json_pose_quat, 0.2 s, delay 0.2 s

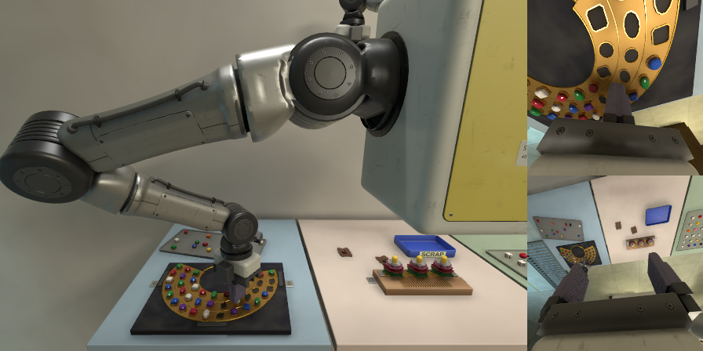R 525 47 569, 0 0 -100, 0 -100 0, 94. L 194 363 40, 0 0 -100, -60 -80 0, 0. Camera -340 317 456, 97 -2 -25, -2 -100 1
{"right": {"position": [0.525, 0.047, 0.569], "rotation": [0.001, -1.000, 0.000, 0.000], "gripper": 0.094}, "left": {"position": [0.194, 0.363, 0.040], "rotation": [0.001, -0.948, 0.317, -0.002], "gripper": 0.000}}

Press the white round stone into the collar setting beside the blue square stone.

{"right": {"position": [0.525, 0.046, 0.569], "rotation": [0.000, -1.000, 0.000, 0.000]}, "left": {"position": [0.194, 0.363, 0.039], "rotation": [0.001, -0.950, 0.313, -0.002]}}
